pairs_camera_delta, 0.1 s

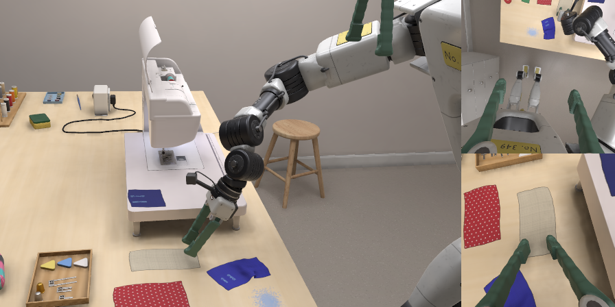R -100 230 1280, -53 81 25, -19 -40 90, 34. L 279 -225 1030, -6 92 40, -20 -40 89, 124. Camera 1517, 6 -92 -40

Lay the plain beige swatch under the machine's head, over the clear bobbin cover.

R: position x=-7 y=+16 z=+5 rotation rx=-0.2 ry=-0.9 rz=+0.0 | L: position x=+0 y=+0 z=+0
